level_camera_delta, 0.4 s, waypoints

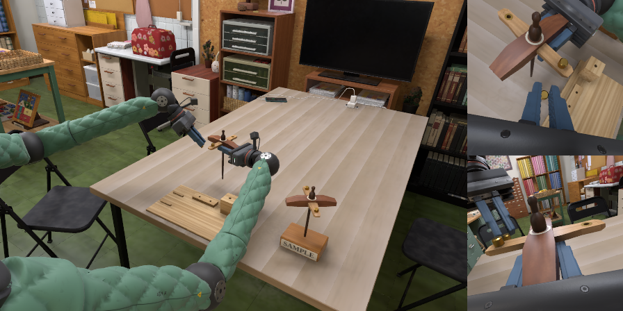R -17 582 1157, -74 2 67, 67 0 74, 30. L -104 561 1144, 67 74 -11, -16 0 -99, 12. Base. Camera 764, 2 47 88, 100 -3 0

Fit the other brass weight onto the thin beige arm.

R500500500499500501470 L520430560501525499488 B500500500
